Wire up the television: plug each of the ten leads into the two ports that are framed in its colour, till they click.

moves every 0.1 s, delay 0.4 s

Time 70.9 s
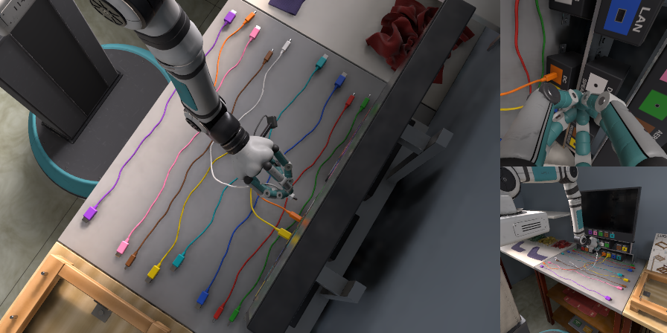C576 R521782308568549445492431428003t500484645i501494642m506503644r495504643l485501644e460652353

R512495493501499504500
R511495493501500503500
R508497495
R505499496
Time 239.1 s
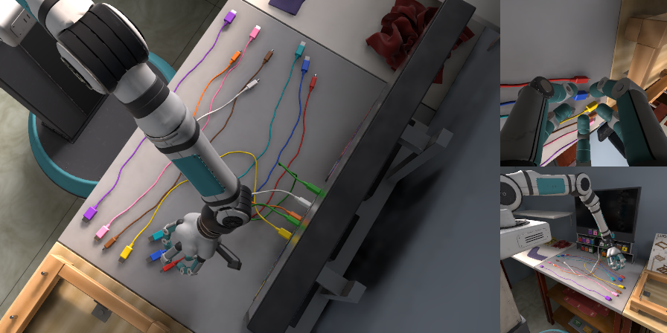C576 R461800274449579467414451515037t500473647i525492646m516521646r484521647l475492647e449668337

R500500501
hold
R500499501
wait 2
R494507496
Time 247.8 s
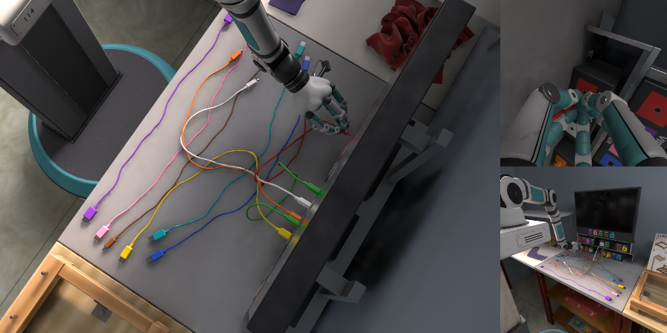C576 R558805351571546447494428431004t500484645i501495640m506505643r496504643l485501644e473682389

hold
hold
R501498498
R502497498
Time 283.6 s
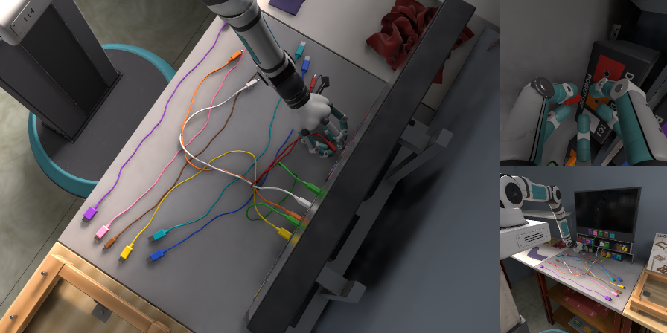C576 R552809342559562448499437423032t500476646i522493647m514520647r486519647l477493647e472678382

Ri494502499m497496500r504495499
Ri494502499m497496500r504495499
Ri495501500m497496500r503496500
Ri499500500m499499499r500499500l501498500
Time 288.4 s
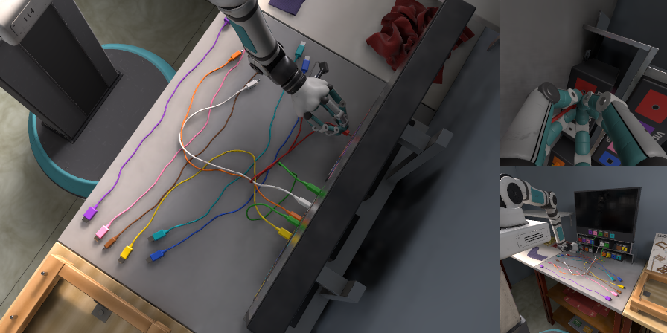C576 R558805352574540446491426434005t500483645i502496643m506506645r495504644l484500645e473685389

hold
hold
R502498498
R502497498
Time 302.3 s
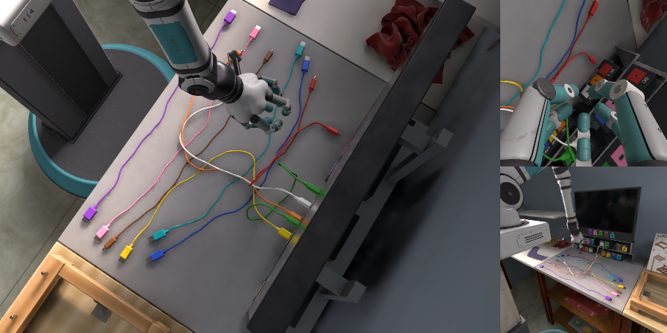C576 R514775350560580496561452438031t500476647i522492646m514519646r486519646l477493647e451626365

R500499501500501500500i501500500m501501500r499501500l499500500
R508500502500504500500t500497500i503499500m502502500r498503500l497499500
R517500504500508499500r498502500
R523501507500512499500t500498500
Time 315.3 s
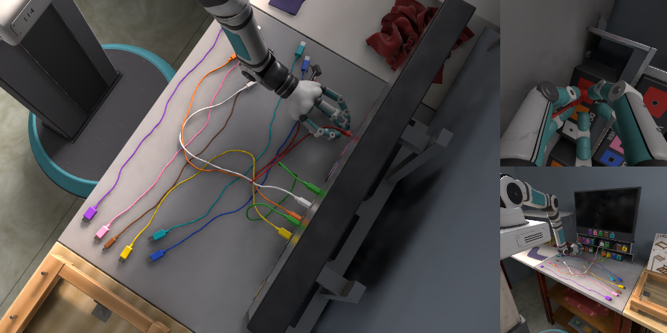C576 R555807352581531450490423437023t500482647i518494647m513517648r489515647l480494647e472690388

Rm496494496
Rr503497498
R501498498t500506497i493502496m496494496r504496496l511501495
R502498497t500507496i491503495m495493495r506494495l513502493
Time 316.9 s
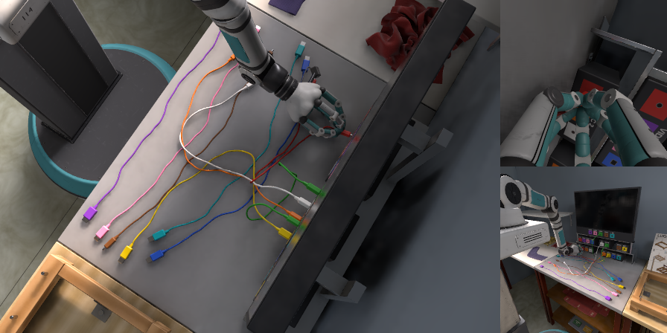C576 R556808352580533450492423436004t500488645i508497644m504507643r493507644l482497646e472692387

Rl518501491
hold
hold
hold
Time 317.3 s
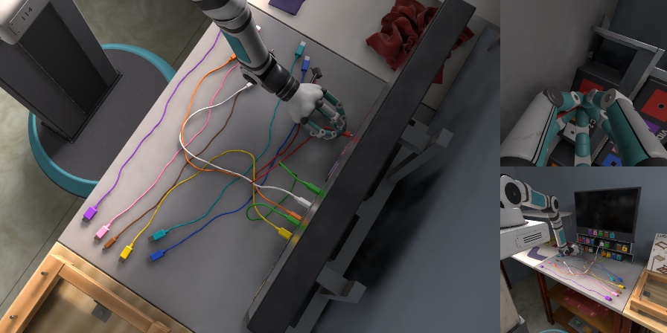C576 R556808352580534450493423436005t500488645i508497644m504507643r492507644l482499645e472691387

R502498498t500511494m494490493l516501491
R502497498t500505496i495503496m498495496r506495495l511500494
R502496497t500495500i507499501m505505501r499505500l501497499
R502495497t500488501i515496503m509511503r494512502l494495501
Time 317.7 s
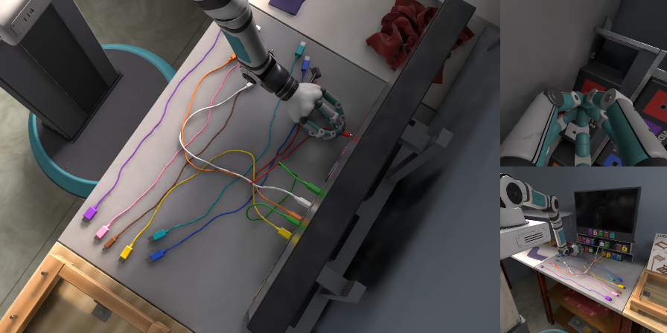C576 R556808351580534450493423436005t500488645i508497644m504507643r493507644l483500645e472691387

R501495497t500488502i514496503m509511503r493512503l494494502
R501496497t500490501m506508502l495494502
Rt500494501l497495502
Rt500496500l498496501
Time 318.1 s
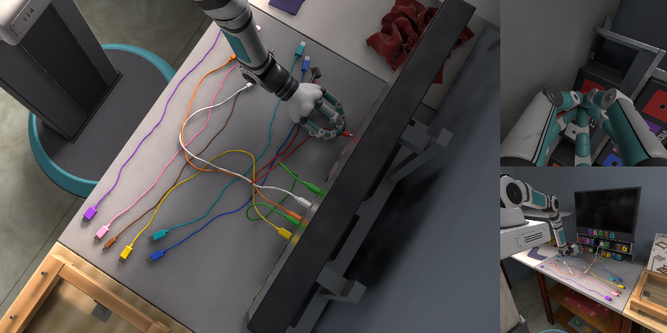C576 R556808351580534450493423436010t500485645i511496644m507510644r492509643l481498645e472690387

R498499500t500498500
hold
R496500503500500499500t500501500
R494500507500500498500i498501500m499499500r501499500l502501499
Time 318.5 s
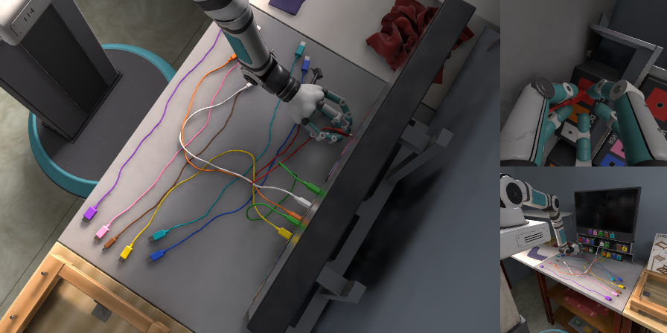C576 R557807350580533450492423436034t500473647i523492647m514519646r486519646l476492647e472690386

R492500509499500497500t500505500i494502500m497496500r503496500l506503499
R492499508t500508500i491503500m495493500r505493500l509503500
R494499505500500498500t500510500i494502500m494492500r506492500l510503500
Rt500506500i494502499m497496500r503496500l505502500
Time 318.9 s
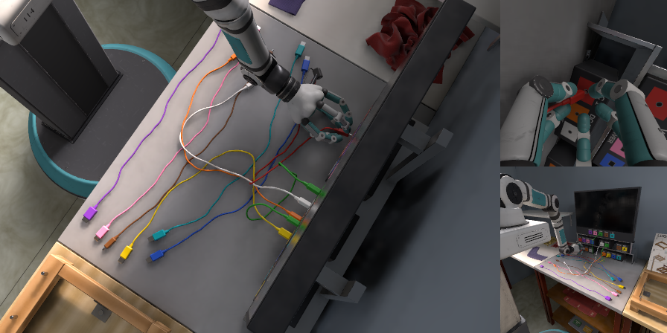C576 R556807351580533450492423436034t500473647i523492647m514520646r486519646l476491647e472690387

Rt500505500m497496500r502497500l504502500
Rt500502499i496501498m498497498r502497498l504501498
Rt500506497i491503495m494492495r506492495l510503495
Rt500501500i501500500m500499500r500499500l501500500
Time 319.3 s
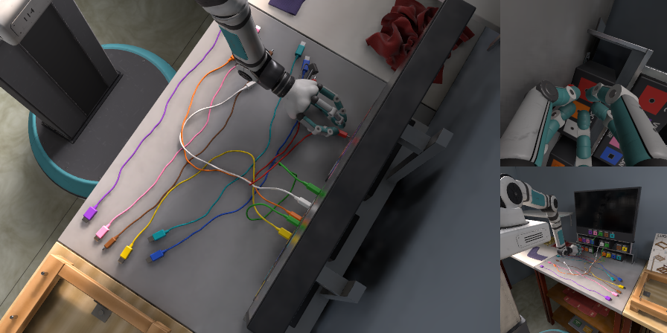C576 R554807354581530450490423437017t500482647i516495647m510513647r491513647l485495647e472690388

Rt500504498i496502497m497495497r503496497l505502497
R501499498t500502500i499501500m498498499r501498499l502501499
R503499497t500504498i495502498m496495497r503496497l505502497
R504499497t500501499i498501499m498498499r501498499l502501499
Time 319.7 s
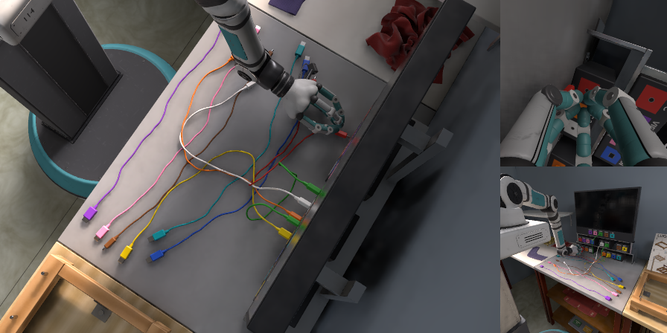C576 R554807354581530450490423437008t500487645i510496645m507509645r494509645l490496645e472690388

R504499497t500499501i502500501m501501501r499502501l498500501
R503499496t500502499i499501499m499498499r501498499l502501499
R503498495i498501499
R503499496t500501500i501500501m501501500r500500501l499500501
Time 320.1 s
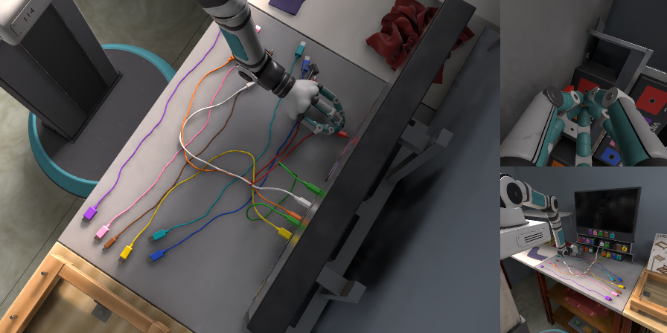C576 R555807353581530450490423437007t500487646i510496645m506509645r493509645l490496645e472691388

R503500498t500500501
R504499499m501501501
R504497498l499500500
R503497497
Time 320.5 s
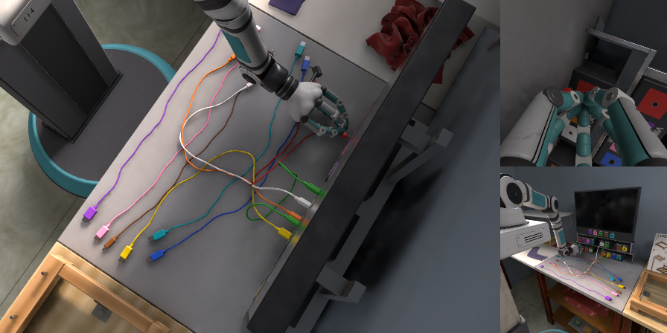C576 R557807351581530450490423437008t500487646i511496645m507509646r493510645l490496646e472692387

R503497496
R502498496
R502500496
R501500497
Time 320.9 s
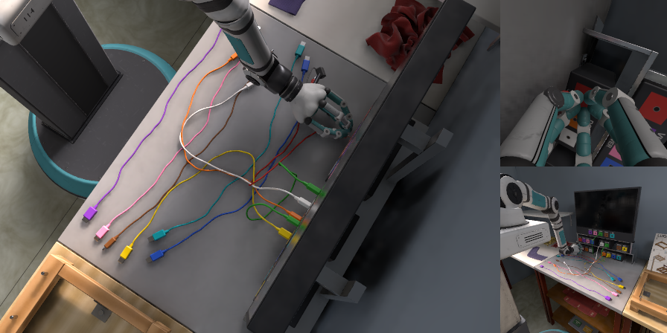C576 R559807351581530450490423437011t500487647i512496646m508511647r492511647l488496647e472692387

hold
R500499499
Rm500501500
hold
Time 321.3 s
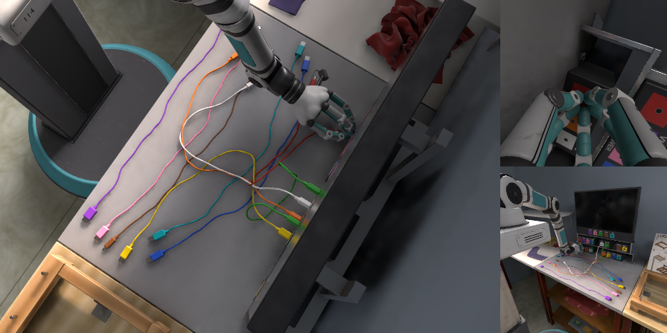C576 R561807349581530450490423437010t500487647i513496646m508510647r492511647l488496647e471693386

R498494500t500497500i503499500m503505501r498503500l497499500
R496486500500499501500t500493500i507498500m505509501r495507500l493498500
R491478502501498502500t500490500i510497500m508511500r494509500l490497500
R484472506m505507500
R484467505501499502500m503503500r497504500
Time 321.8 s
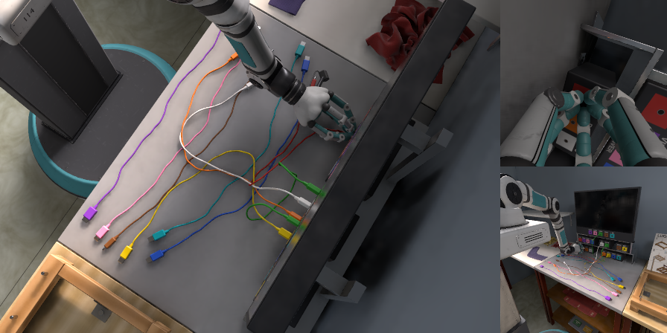C576 R560806349581530450490423437011t500486647i513496646m508511646r492511647l487496647e471692386

R490463500502497503500
R490465495503495505500
R483473493504493508500
R476479495505491510500
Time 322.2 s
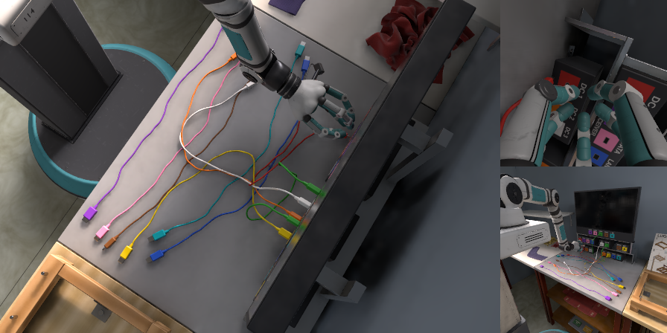C576 R555795351582533453493424436032t500477647i522493646m514520646r486519647l478493646e473677385

R471480497505491511500
R469480499505491512500
R468481500504490512500
R468481500504490511500
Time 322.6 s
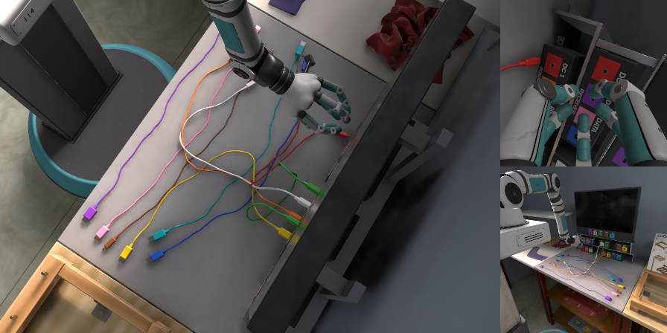C576 R549783349582545463509428431032t500476647i523493646m515520646r486520647l477493647e470657379

R469481499504491511500
R470488500503491512500
R470499500502491512500
R471506500502491511500
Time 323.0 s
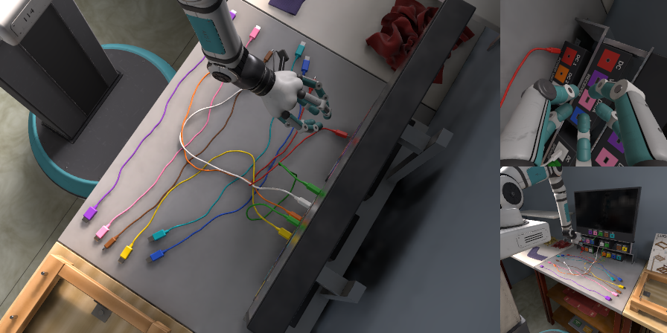C576 R535776350577560478530435430032t500476647i523493646m515520646r486520647l477493647e462639372

R473507500502491511500
R476503501502492510500
R480497501501494508500
R487496500500497505500
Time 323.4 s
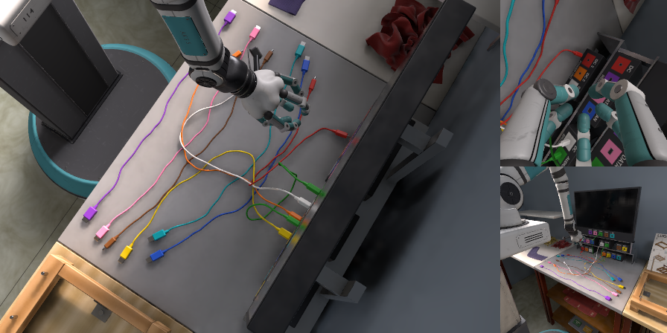C576 R522775350567573490550445433032t500476647i523493646m515520646r486520647l477493647e455630368

R494497500
hold
hold
R495499497500504500500t500498500i502499500m501501500r499501500l498499500
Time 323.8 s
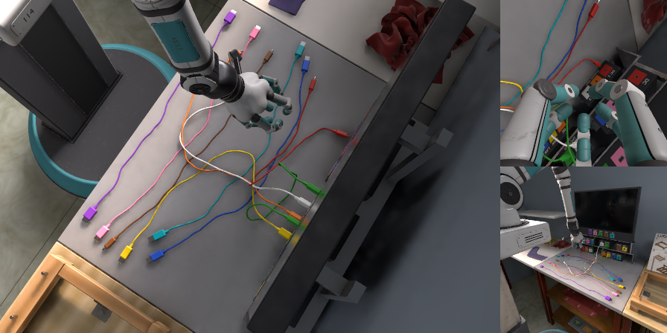C576 R514775350559581496562452438032t500476647i523493646m515520646r486520647l477493647e451627366

R491499493500509500500t500494500i505498500m503504500r497504500l495498500
R488499491500513499500t500493500i506498500m503505500r496505500l494498500
R485498489500515499500m503504500
R483493487500517500500
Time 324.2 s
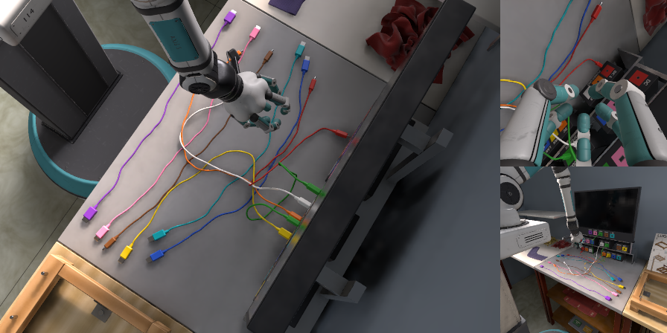C576 R513775350558581495561453436033t500476647i523493646m515520647r486520647l477493647e451626366

R483487486500519500500
R483482487500519499500
R483481487500519500500
R484487486499519500500
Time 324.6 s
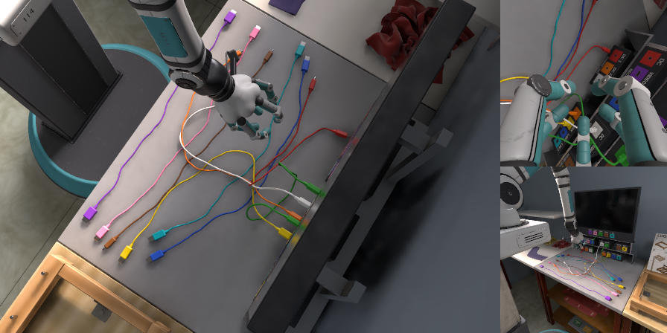C576 R507774345556581482545452424045t500469647i529491646m518524646r482524647l471491647e450624367

R484494486499518500500
R484500486500518500500
R484503485500519500500
R484505485499519500500
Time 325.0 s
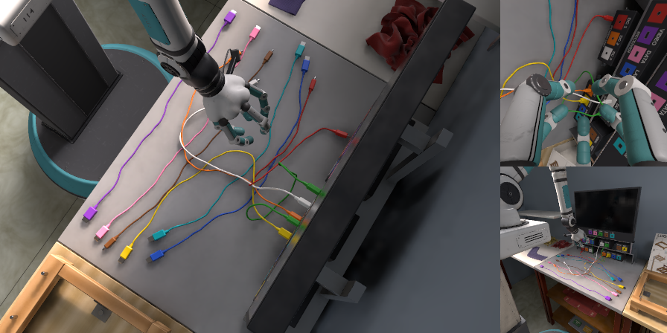C576 R501767338549580467521452415046t500469647i529490646m518525646r482525647l471491647e446618370

R484506486499519500500
R484506486500519500500
R485505486500519500500
R486504485499518500500
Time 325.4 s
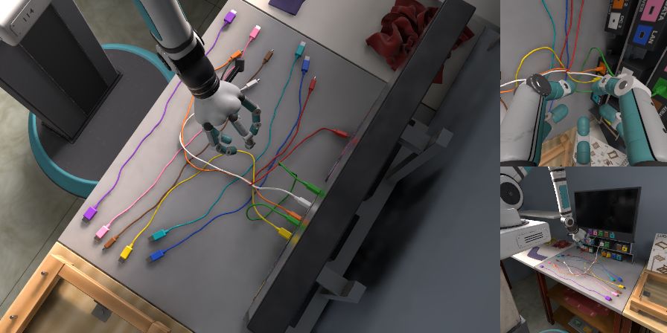C576 R494768332538580455497452412046t500469647i529490646m518525646r482525647l471491647e447619370

R486503485499518500500
R486502485500519500500
R486501484500519500500
R486501484499519500500
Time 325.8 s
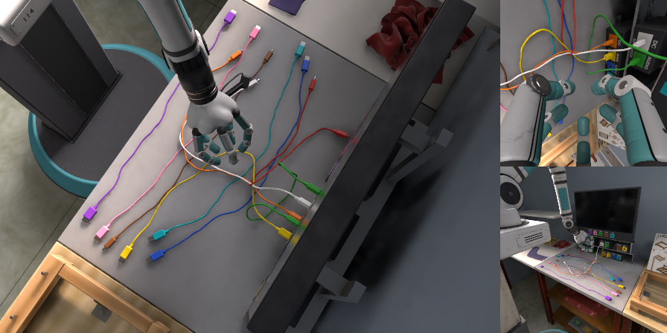C576 R488771325524580445473452417046t500469647i529490646m518525646r482525647l471491647e449622370

R486501485499519500500
R487503485500519500500
R487505485500518500500
R486507484499518500500
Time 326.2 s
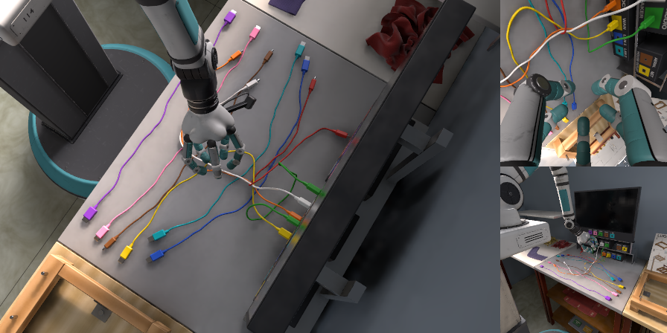C576 R482772318508580440451451428046t500469647i529490646m518525646r482525647l471491647e450624368

R486510485499519500500
R487511485500519500500
R486511486500518500500
R486511486499518500500
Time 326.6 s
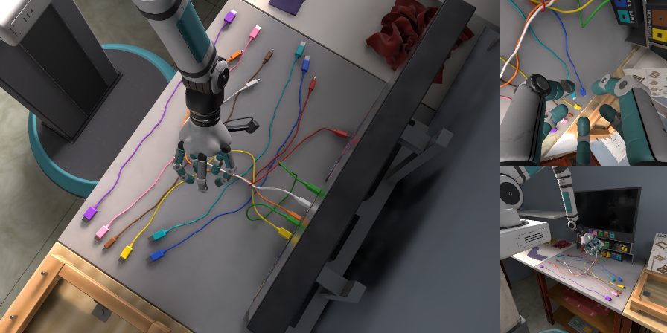C576 R476774312491580440433451444046t500469647i529490646m518525646r482525647l471491647e451628364

R486511485499518500500
R486510486500519500500
R485509486500519500500
R485508486500518500500
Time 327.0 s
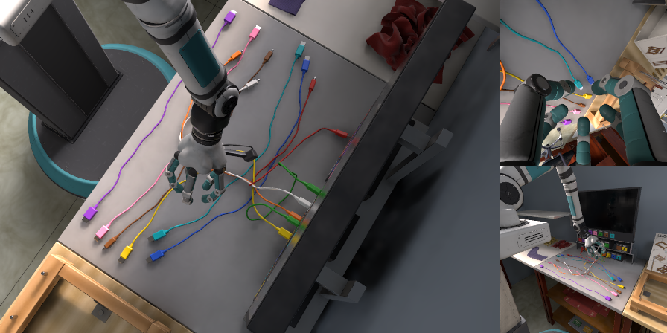C576 R470780306475579444420451466046t500469647i529490646m518525646r482525647l471491647e453635359

R485508486499518500500
R485508487499518500500
R486509487500518500500
R487511488500517500500
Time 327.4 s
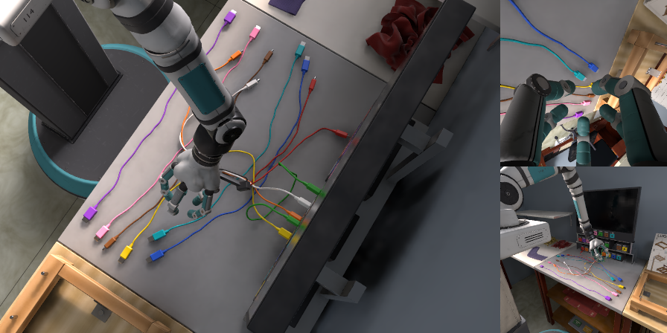C576 R464784300460579454414450490046t500469647i529490646m518525646r482525647l471491647e453642353

R488513490500515500500
R491515492500511500500
R494515495500507500500
R496510498
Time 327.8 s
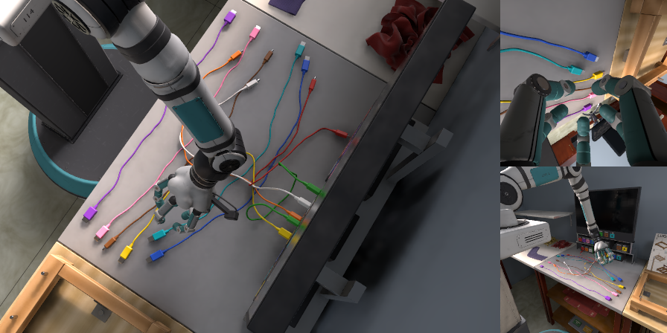C576 R458789294449579466414450513046t500469647i529490646m518525646r482525647l471491647e451649346

R498503500499501500500
R499499500
hold
R498501500
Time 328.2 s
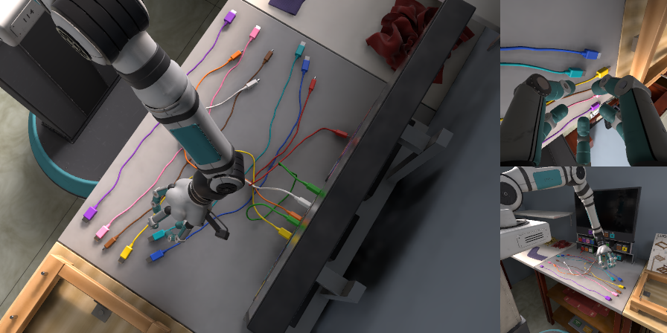C576 R455795292445579472417450523046t500469647i529490646m518525646r482525647l471491647e451656342

R494509496
R490518492
R488522491
R488521491501500499500
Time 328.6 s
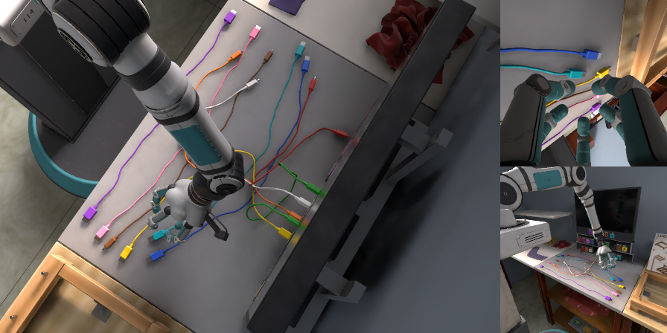C576 R455795292445578472417450524046t500469647i529490646m518525646r482525647l471491647e451657342

R489517492
R490513493
R490510494
R491507495t500502500i499500500m499499500r501499500l502500500
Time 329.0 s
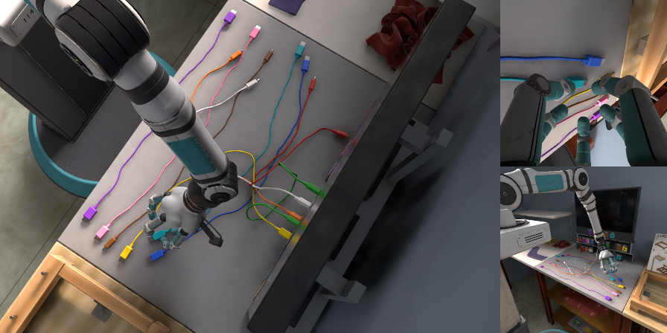C576 R450804288445579473417450524046t500469647i529490646m518525646r482525647l471491647e449664338

R494505498t500506500i495502500m497496500r503496500l505502500
R497504499t500509500i492503500m495493500r505493500l508503500
R499502500t500511500i490503500m494492500r506491500l510503500
R499502500t500501500i489503500m493491500r507491500l500499500
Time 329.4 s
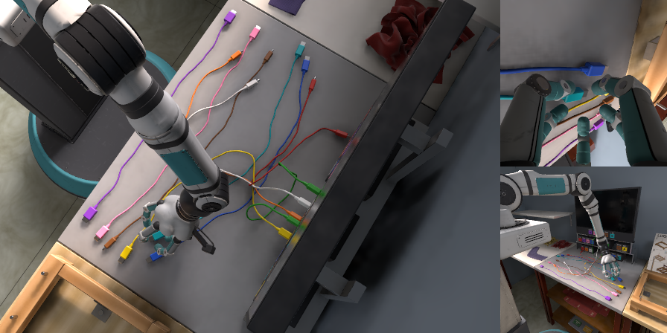C576 R447809285445579473417450524045t500469647i529490646m518525646r482525647l471491647e448668336

Rt500498499i489503500m493491500r507491500
Rt500505497i497501497m498497497r502497497l509499496
Rt500510496i494502494m496495494r504495494l515502494
Rt500513495i492503492m495493492r505493492l519504492
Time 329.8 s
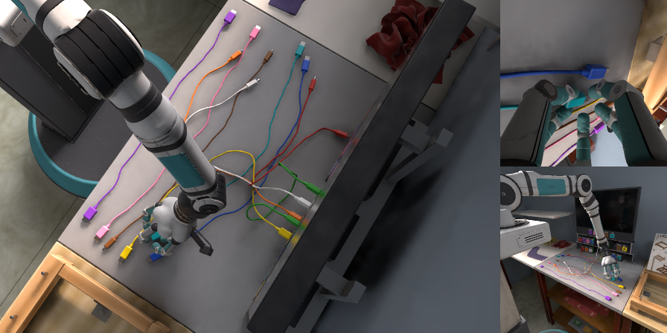C576 R446810285445579473416450524026t500478648i519494647m512517647r488516647l476495648e447670335

Ri494502495m496494495l517500493
Rl515498494
Rt500509495m498498498r502497498l513496494
Rt500510495
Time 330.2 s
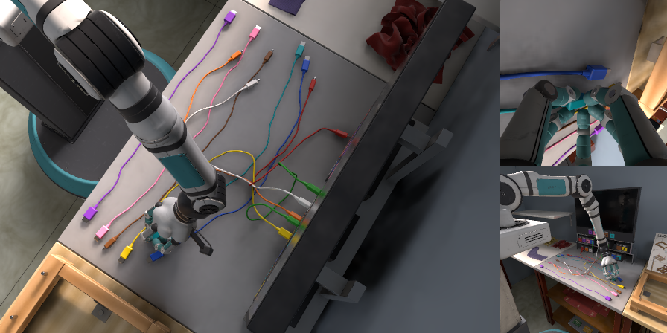C576 R446811285445579473416450524012t500481645i511496642m507510642r493509642l480500645e447670335

hold
hold
Ri498502499l513494495
hold
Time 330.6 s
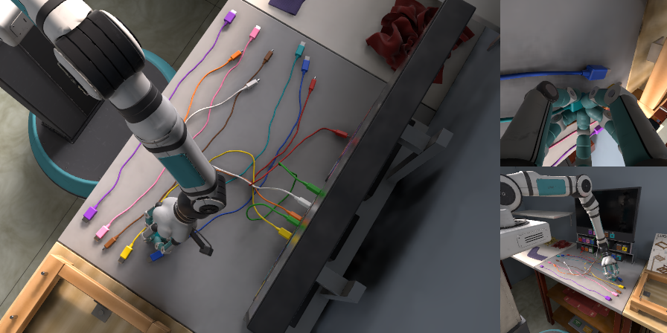C576 R446811285445579473416450524011t500481646i510496641m507509641r494509641l481502644e447670335

hold
R502490502t500513493i494503496m496494496r505494496l517495492
R505479503499499500500i493504495m495493495r505493495l518495491
R509470503499495500500
R511466503499491501500t500514492
R513469502497487501500
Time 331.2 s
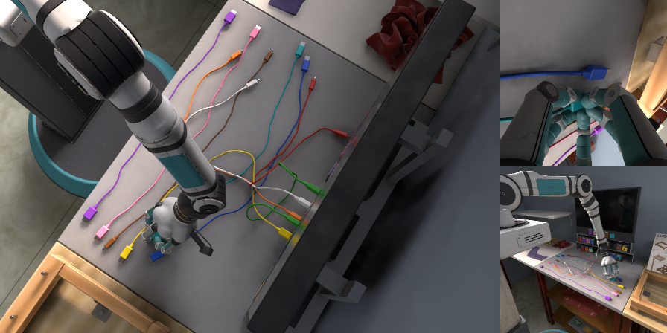C576 R446810285445579473417450524011t500481646i510496641m507509641r494509641l481501645e448669336

R513476500496484501500
R513484499497482501500
R512489499497481501500l518493492
R511492499496481500500
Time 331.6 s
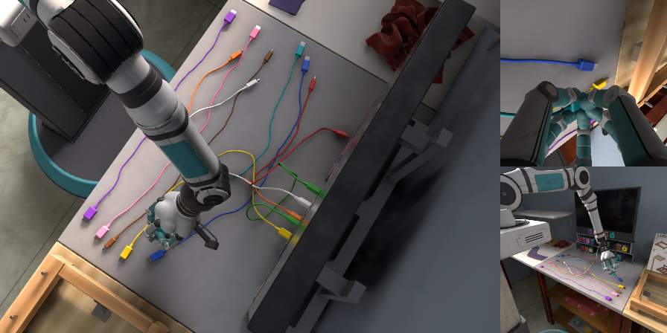C576 R451797286448578466415450516010t500481646i507496639m506508640r494508641l482502644e449656340

R511493499496482499500
R510493498496482499500
R510494498496481500500
R510495498496481499500
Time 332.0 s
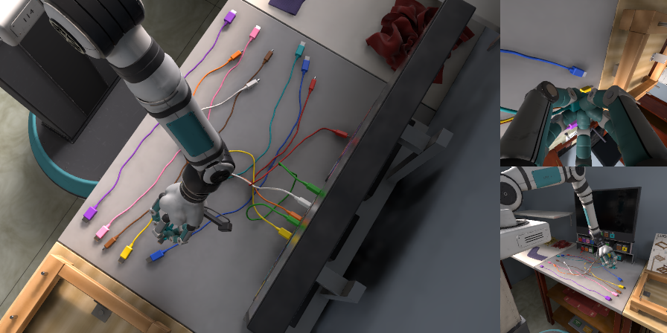C576 R457791285459575449414450495010t500481646i507496639m506508640r494508641l482502644e451650344

R511494498496481498500
R510493498497481498500l518492492
R510493498497481498500
R510493498497481498500
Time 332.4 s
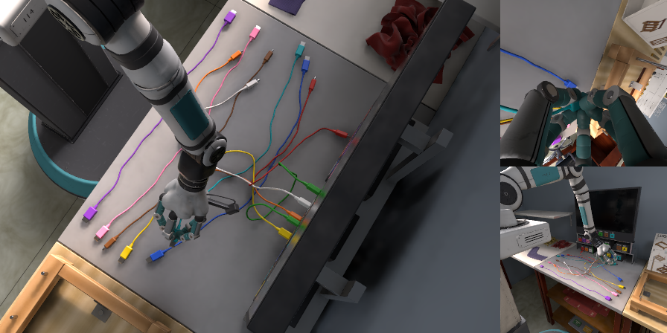C576 R462788284476572435418449474010t500481646i507496639m506508640r494508641l482502644e450647346

R510493498497481498500
R509492498497481498500
R510490498497481497500l518491492
R510489497497481497500
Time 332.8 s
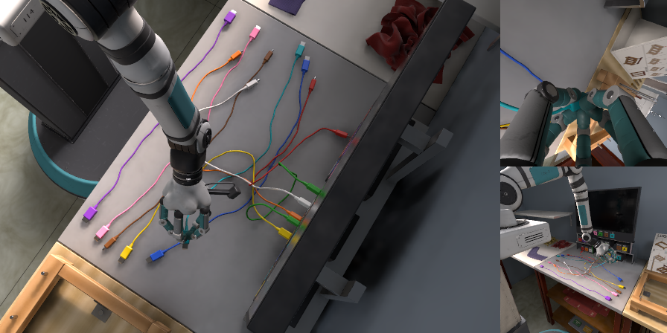C576 R468786283497569428427450455010t500481646i507496639m506508640r494508641l482502644e448644345

R510489498498481497500
R509490498498481496500
R509491498498481496500
R510493497498481496500
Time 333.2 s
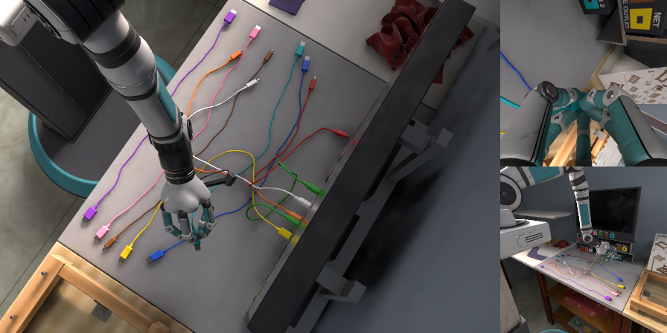C576 R473782282520566427440449438010t500481646i507496639m506508640r494508641l482501644e444641342

R510495497498481496500
R511498496499481496500i496503498l518490492
R512503496499481497500
R511520495499484497500
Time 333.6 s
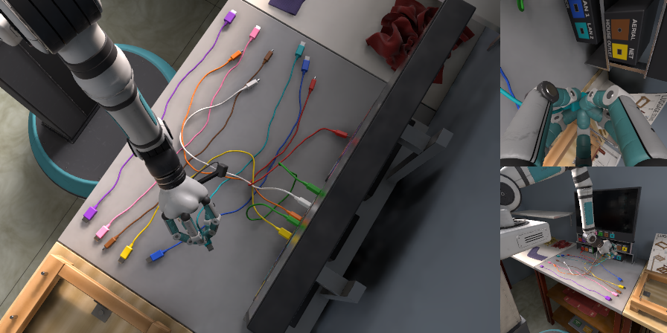C576 R478778281543562434457450425010t500481646i507496639m506508640r494508641l482501644e437640337

R511539495500488497500
R511550495500491498500
R511549494500493499500
R516538491500493499500
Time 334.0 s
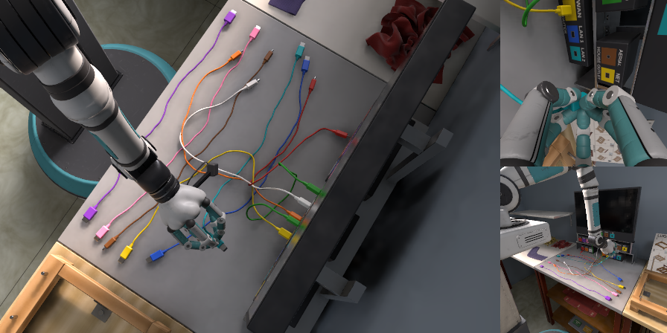C576 R484779280562558448476450417010t500481646i506496639m506508640r494508641l482501645e432645330

R521525488500494498500
R520515488500496499500
R516509491500498500500
R509503495
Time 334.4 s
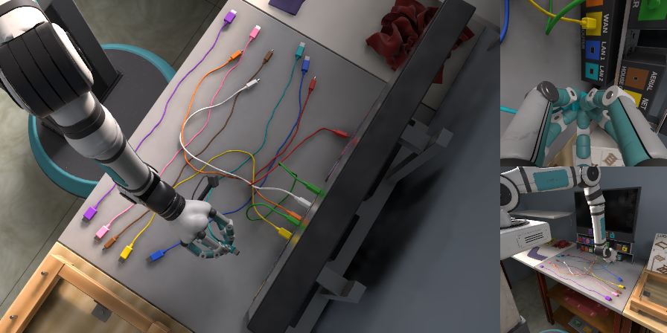C576 R490800277570557456486451414010t500481646i506496639m506508640r494508641l482501645e433667324

hold
Rl518489492
hold
hold
